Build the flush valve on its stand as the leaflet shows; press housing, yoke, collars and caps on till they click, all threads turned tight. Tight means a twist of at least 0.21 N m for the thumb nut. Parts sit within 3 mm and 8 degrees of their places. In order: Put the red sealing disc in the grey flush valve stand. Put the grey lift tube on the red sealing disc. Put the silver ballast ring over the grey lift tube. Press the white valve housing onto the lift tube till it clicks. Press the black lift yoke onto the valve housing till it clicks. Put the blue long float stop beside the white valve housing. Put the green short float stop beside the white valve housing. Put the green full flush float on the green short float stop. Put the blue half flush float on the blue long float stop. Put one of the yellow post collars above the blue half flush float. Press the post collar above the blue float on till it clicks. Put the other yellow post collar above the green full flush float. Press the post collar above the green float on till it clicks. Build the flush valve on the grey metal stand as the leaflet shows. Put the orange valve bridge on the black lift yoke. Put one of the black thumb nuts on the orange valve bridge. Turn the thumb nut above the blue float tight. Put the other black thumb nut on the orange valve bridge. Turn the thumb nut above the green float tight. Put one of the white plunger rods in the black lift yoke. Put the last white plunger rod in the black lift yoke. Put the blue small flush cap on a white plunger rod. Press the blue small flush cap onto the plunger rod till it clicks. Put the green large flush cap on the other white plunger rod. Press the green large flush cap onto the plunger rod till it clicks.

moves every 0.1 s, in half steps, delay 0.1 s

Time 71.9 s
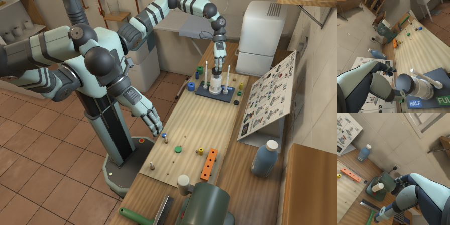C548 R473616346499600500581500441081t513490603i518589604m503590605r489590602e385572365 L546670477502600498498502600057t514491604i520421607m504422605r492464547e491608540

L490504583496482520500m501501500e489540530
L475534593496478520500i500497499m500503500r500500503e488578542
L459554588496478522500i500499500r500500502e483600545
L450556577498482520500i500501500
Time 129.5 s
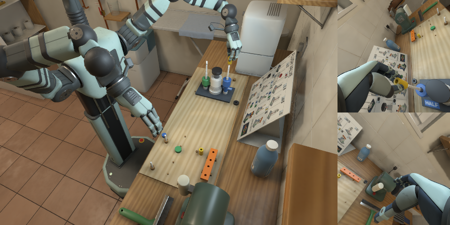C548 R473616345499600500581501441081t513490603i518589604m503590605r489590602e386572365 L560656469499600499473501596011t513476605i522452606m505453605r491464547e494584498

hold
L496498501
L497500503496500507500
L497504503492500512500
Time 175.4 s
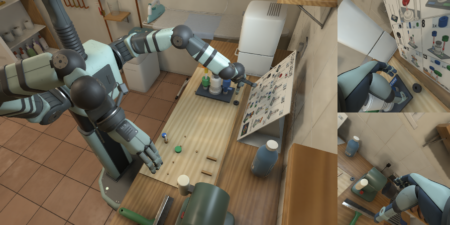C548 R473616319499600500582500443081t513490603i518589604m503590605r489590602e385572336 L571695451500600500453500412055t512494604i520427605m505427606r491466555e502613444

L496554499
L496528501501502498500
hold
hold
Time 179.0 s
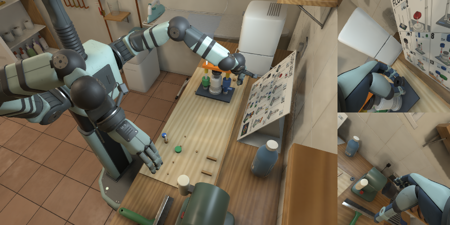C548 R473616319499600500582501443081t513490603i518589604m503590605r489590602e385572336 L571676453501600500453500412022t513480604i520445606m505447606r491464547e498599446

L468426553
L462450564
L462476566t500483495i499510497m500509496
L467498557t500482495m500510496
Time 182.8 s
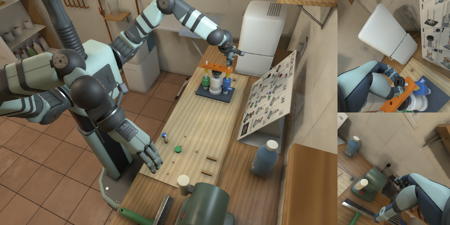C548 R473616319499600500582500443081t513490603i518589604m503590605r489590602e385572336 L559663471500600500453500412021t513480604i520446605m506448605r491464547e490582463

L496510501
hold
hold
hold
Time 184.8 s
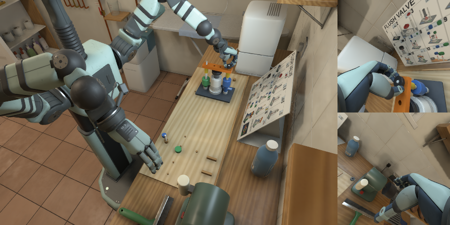C548 R473616319499600500582501443081t513490603i518589604m503590605r489590602e385572336 L559668471500600499404500471020t513479604i520445605m505447606r491464547e484577482

L494500498500610500500e482518570
L495500496500612500500e498512522
L494500498500612500500e522516490
L494498498499612502500
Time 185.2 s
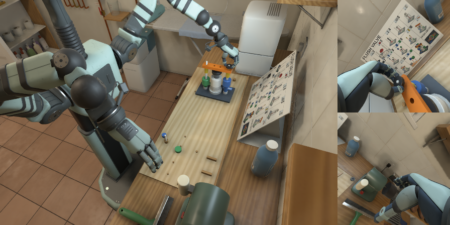C548 R473616320499600500582500443081t513490603i518589604m503590605r489590602e385572336 L560667470501600499413501549020t512479604i520445605m505447606r491464547e479580497

L494498498499612502500
L494500498500612500500
L492500500500610500500
L494500500500608500500
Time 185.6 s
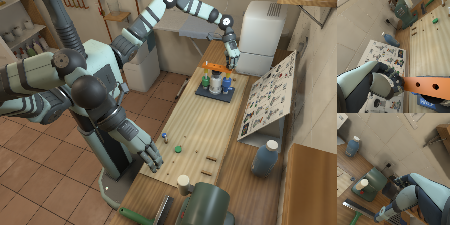C548 R473616320499600500582500443081t513490603i518589604m503590605r489590602e385572336 L560668470501600499476501597020t511479604i520445605m505447605r491464547e488590498

L494500500502602501500
L493498502502564501500e535566479
L495500503499524502500
hold
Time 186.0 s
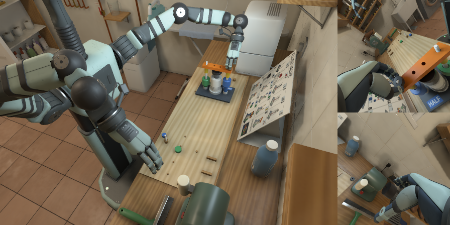C548 R473616319499600500582501443081t513490603i518589604m503590605r489590602e385572336 L560668470500600499535500594020t512479604i520445605m505447605r491464547e499609495

L493498504500500500500
hold
L495500503
Lt505476492m500513495
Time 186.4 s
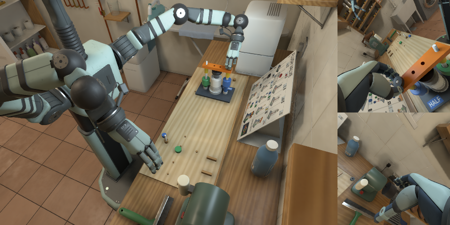C548 R473616319499600500582501443081t513490603i518589604m503590605r489590602e385572336 L559668470501600499535501594020t510478604i520445605m505446606r491464547e499609495

hold
Lt504481494i498512496m500511496
L495500503502496501500t501492499i499505499m499504499
L495500503502492501500t499500500i500499500m499500500
L495500503502470501500t500501500
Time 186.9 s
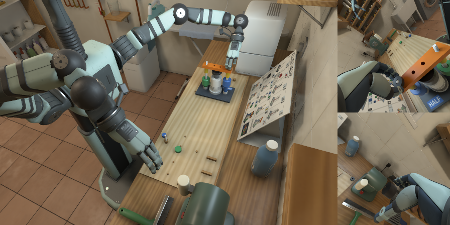C548 R473616319499600500582501443081t513490603i518589604m503590605r489590602e385572336 L559668470501600499534500594021t511479604i520444605m505446606r491464547e499609495

L496500501500444500500i500499500m500500499
L496498499500420500500t501501500m500500499
L496498499500404500500t501503500i500498500m500498500
L496496501500396500500t502506500i500493500m501493500r500501502e444418504
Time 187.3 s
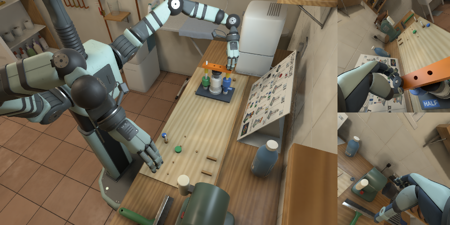C548 R473616320499600500582501443081t513490603i518589604m503590605r489590602e385572336 L559668470500600499491501600025t509481604i520443606m505443606r491464547e494599498

L495496503502394501500t503505500m501492499r500501504
L495496503502396501500t502502500i500496500m501495499r500502505
L498498501502398499500t501499500m500499500r500501505
L500498500501396498500i500501500m500501500r500501504e479448437
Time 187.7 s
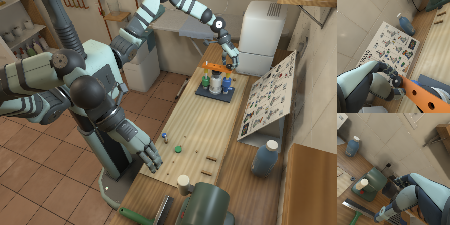C548 R473616319499600500582500443081t513490603i518589604m503590605r489590602e385572336 L559668470499600499424500565037t512485604i520437606m506436605r491466551e483583497

L501496498501396498500r500500503
L499496498501398498500
L497498497501396498500r500500501
L496498499500398500500
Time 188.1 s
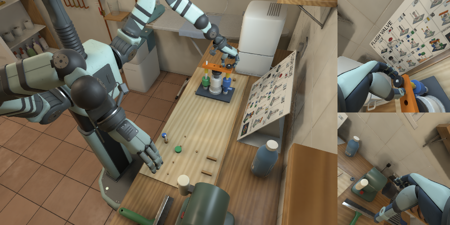C548 R473616319499600500582501443081t513490603i518589604m503590605r489590602e386572336 L559668471500600499400500495034t512484604i520437606m506437605r491466555e480574483

L498498499500398500500
L498498499500396500500
L498498499500396500500
L498500499500396500500
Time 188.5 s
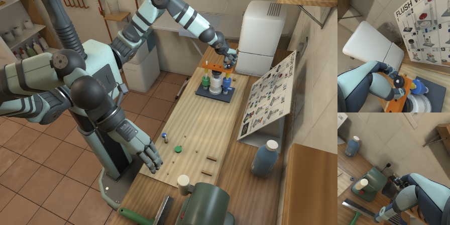C548 R473616319499600500582500443081t513490603i518589604m503590605r489590602e385572336 L559668471500600499430499428034t512484604i520438606m506437605r491466555e484576463

L498500499500400500500
L498500499500422500500
L498500499500448500500
L495498503502462501500
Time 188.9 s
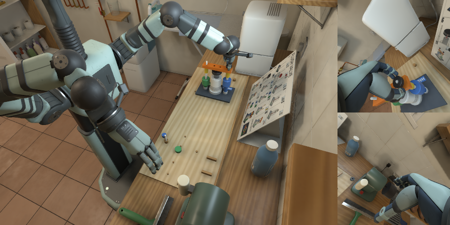C548 R473616319499600500582501443081t513490603i518589604m503590605r489590602e385572336 L560668471500600499487499401034t512484604i520438606m506437605r491466555e492588450

L495498503502466501500
L498498501500468500500
L498500501500466500500
L498500501500466500500
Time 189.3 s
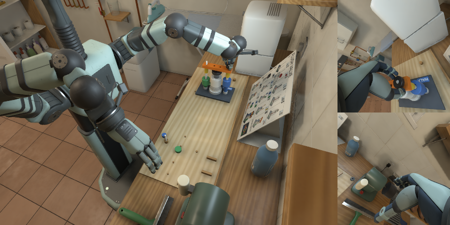C548 R473616319499600500582500443081t513490603i518589604m503590605r489590602e385572336 L559667471500600500513500401034t512484604i520438606m506437605r491466555e496597445

L498500499500468500500
L498498501501466498500
L496498501501466498500
L495500503500466500500
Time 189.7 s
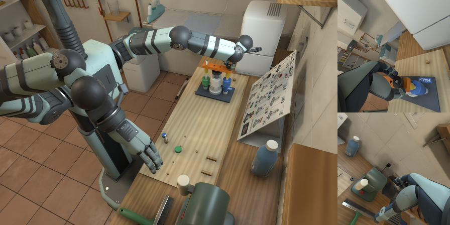C548 R473616319499600500582501443081t513490603i518589604m503590605r489590602e385572336 L560667471500600501537501407034t512484604i520438606m506437605r491466555e499608441

L495500503498466499500
L498500501498456499500
L498500501498446499500
L495500503499440502500e526548552
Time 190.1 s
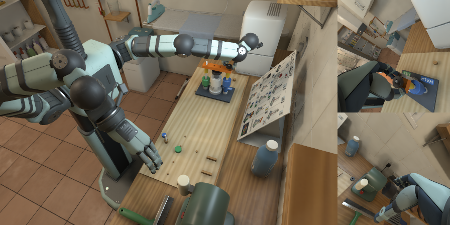C548 R473616319499600500582500443081t513490603i518589604m503590605r489590602e385572336 L560667471500600501563500422034t512484604i520438606m506437605r491466555e502617442

L495496503500454500500
L493496502500478500500
hold
hold
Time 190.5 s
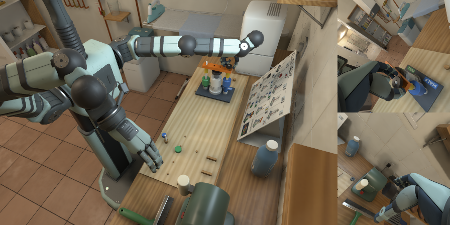C548 R473616320499600500582500443081t513490603i518589604m503590605r489590602e385572336 L560667471500600501581501442034t512484604i520438606m506437605r491466555e506623450

hold
hold
hold
L495500503
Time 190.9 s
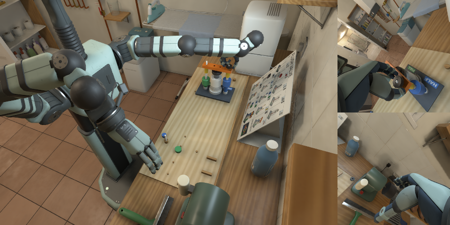C548 R473616319499600500582500443081t513490603i518589604m503590605r489590602e385572336 L560667471500600501581501441034t512484604i520438606m506437605r491466555e506623450

L495500503
hold
hold
Li500501500
L494498500t500497500i500505500m500504500e499492498
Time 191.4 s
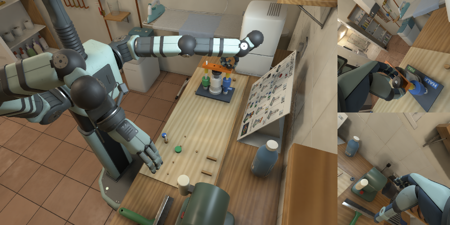C548 R473616319499600500582500443081t513490603i518589604m503590605r489590602e385572336 L560668471500600501581501442034t512484604i520438606m506437605r491466555e506623450

Lt500495500i500506500m500505500
Li500506500m500505500
L494498500t500496500i500506500m500505500e499492498
L494498500500504500500t500496500i500506500m500505500
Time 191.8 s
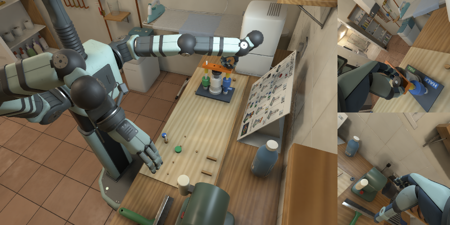C548 R473616319499600500582500443081t513490603i518589604m503590605r489590602e385572336 L559668472500600501581501442025t512480604i520443606m506442605r491466555e505621450

L494496500500512500500t501500500i499502500m500501500
L494498498500534500500t501490498i499505498m500504498r500500499e484462470
L496498499501558498500t501480494i498509496m499507496r500500498
L494496498501580498500t502474490i498512495m499511495
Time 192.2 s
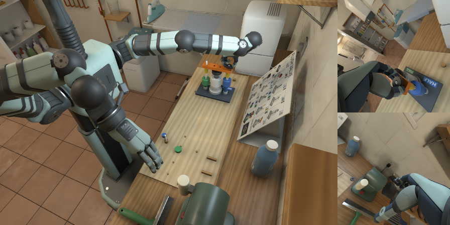C548 R473616319499600500582501443081t513490603i518589604m503590605r489590602e385572336 L559668471500600500570500428023t514480605i520445606m506444605r491466555e503615446

L494496500500594500500t501475491r500500498
L494494500500604500500i498513496m500511496r500500498
L493494502500604500500t499476492i498514496r500500498
L493494502501604498500r500500498e446424501
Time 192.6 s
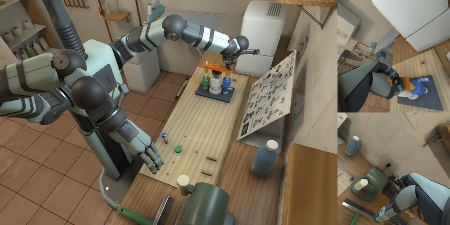C548 R473616319499600500582501443081t513490603i518589604m503590605r489590602e385572336 L560668471500600499508499400021t515478604i520445605m505444605r491466552e494596440

L493496502501604498500r500500498
L493496502500602500500
L493496502502602501500t498476491r500500498
L493496502500604500500
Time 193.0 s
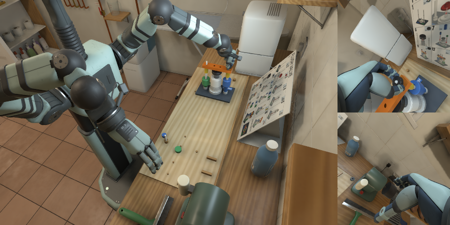C548 R473616319499600500582501443081t513490603i518589604m503590605r489590602e385572336 L559668470500600499438499422020t515477604i520445606m505444605r492466550e483581443

L494496505500604500500
L494496505500602500500r500499498
L494496505500602500500
L494496505500604500500
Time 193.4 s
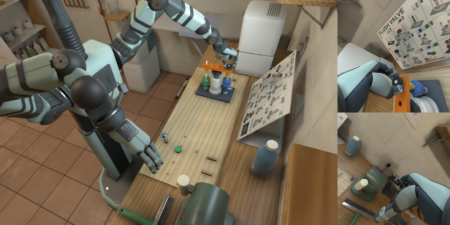C548 R473616319499600500582501443081t513490603i518589604m503590605r489590602e385572336 L559668470500600499401500485021t513477604i520445606m505443605r491466548e480574456

L496496505500604500500
L496496505500604500500t500477492m499513495r500499499
L496496505498606499500
L497496503498604499500
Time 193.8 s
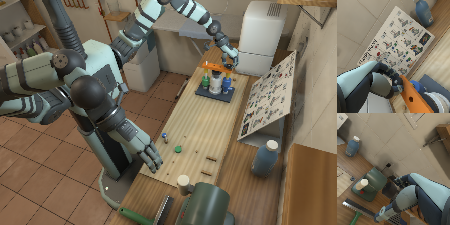C548 R473616319499600500582500443081t513490603i518589604m503590605r489590602e385572336 L559668470500600499418501557020t512477604i520445606m505443605r491465547e484577475

L498498501500604500500
L498498501501602498500
L498498499501598498500
L498498501501590498500e539612551
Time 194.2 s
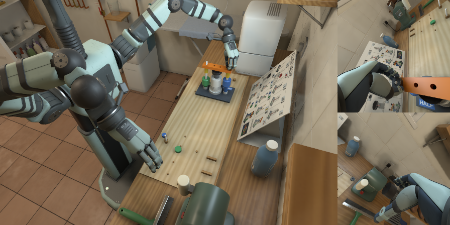C548 R473616320499600500582500443081t513490603i518589604m503590605r489590602e385572336 L558668470500600499478501598020t512479605i519447605m504445605r491464547e493591489

L499498504502578499500t501474491i499510496m501510496r500499500e528594533
L499496504501568498500e522572511
L499496504500544500500
L499496502500518500500
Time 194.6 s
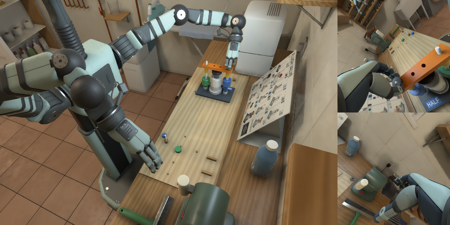C548 R473616319499600500582500443081t513490603i518589604m503590605r489590602e385572336 L559668470501600499531500595021t512479605i520447605m506445605r491464546e500610496

L498496501
hold
Lt500480493i499510497m499509496
L498496501500498500500t500492498i499504499m500504499
L498496501500492500500t500501500i500499500m501500500
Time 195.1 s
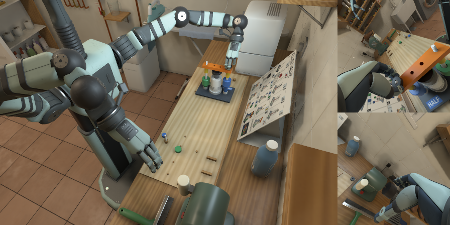C548 R473616319499600500582500443081t513490603i518589604m503590605r489590602e385572336 L559668471501600499535500594021t512479605i521446605m506444605r491463546e501612495

L498498501500470500500m500499500
L496498499500446500500t500501500i500499500e476440503
L496498499500424500500m499499500
L496496501500410500500t500501500i499498500m500497500
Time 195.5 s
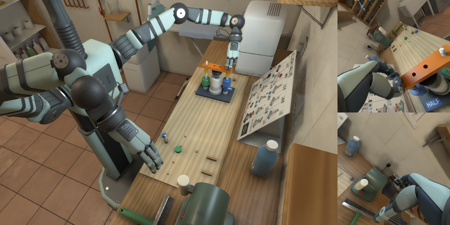C548 R473616319499600500582501443081t513490603i518589604m503590605r489590602e385572336 L559668470500600499515501599025t512481605i521444605m506443605r491463546e498606496

L495496503500402500500t501504500i499493500m500494500r500501502e450400471
L495496503500396500500m500495500r500501504
L495498503500396500500r500501504
L497498503502396499500t501500500r500501505
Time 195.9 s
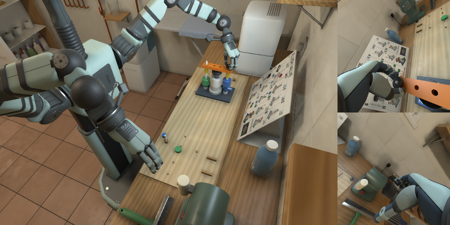C548 R473616319499600500582501443081t513490603i518589604m503590605r489590602e385572336 L559668470500600498448501585033t512485605i520439606m506438605r492464548e488585490

L498500501502396499500t500499500r500501504
L498498499501396498500r500501504
L497498497500398500500t500499500r500501503
L497498497500398500500
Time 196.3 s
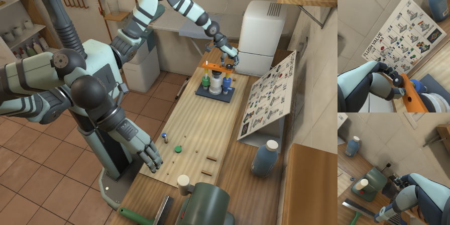C548 R473616319499600500582501443081t513490603i518589604m503590605r489590602e386572336 L559668471500600499403501525035t513485605i520437606m506437605r492466553e481574478

L499498498500396500500
L499498498500396500500
L499500498500396500500
L498500499500396500500
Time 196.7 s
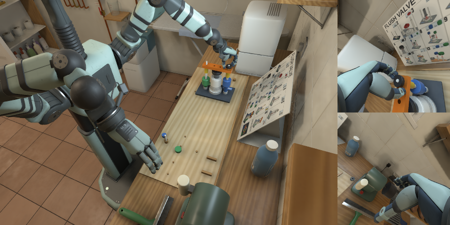C548 R473616319499600500582500443081t513490603i518589604m503590605r489590602e385572336 L559668471500600499412499452034t513484605i520437606m506437605r492466555e481574459

L500500500500396500500
L498500499500400500500
L496500499500420500500
L496500501500446500500
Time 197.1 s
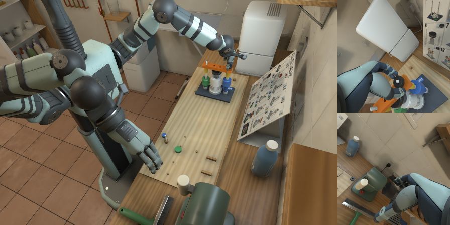C548 R473616319499600500582500443081t513490603i518589604m503590605r489590602e385572336 L559668471500600499469499405034t513484605i520437606m506437605r492466555e488584446

L497498503500462500500
L497498503500466500500
L498498501500466500500
L498500501500468500500
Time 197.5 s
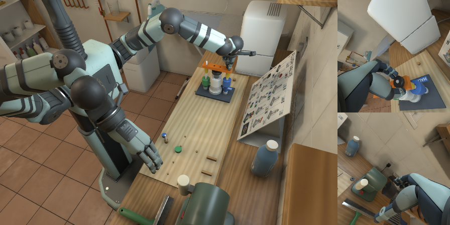C548 R473616319499600500582500443081t513490603i518589604m503590605r489590602e385572336 L559668471500600500503499400034t513484605i520437606m506437605r492466555e493592443

L499500502500468500500
L498500501500466500500
L498498501500466500500
L496498501500466500500
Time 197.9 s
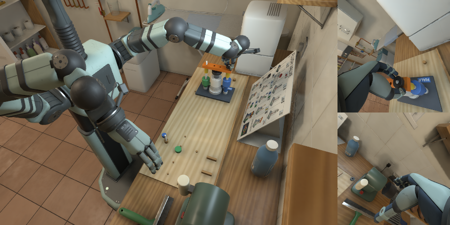C548 R473616319499600500582501443081t513490603i518589604m503590605r489590602e385572336 L559668471500600500527500404034t513484605i520437606m506437605r492466555e496600441

L496498501500466500500
L496500501500464500500
L498500501500446500500
L498500501498422499500e537578553
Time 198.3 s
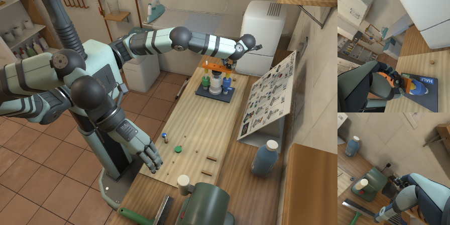C548 R473616319499600500582500443081t513490603i518589604m503590605r489590602e385572336 L559668471500600500551500414034t513484605i520437606m506437605r492466555e500610441

L497500503500436500500e527554556
L494498505499468502500
hold
hold
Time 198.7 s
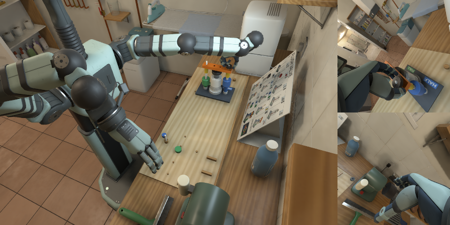C548 R473616320499600500582501443081t513490603i518589604m503590605r489590602e385572336 L560668472500600501581501441034t513484605i520437606m506437605r492466555e505620449

hold
hold
hold
hold
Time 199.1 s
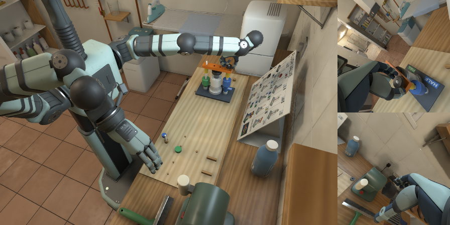C548 R473616319499600500582500443081t513490603i518589604m503590605r489590602e385572336 L559667471500600500581500442034t513484605i520437606m506437605r492466555e505620449

L496498501
hold
hold
hold
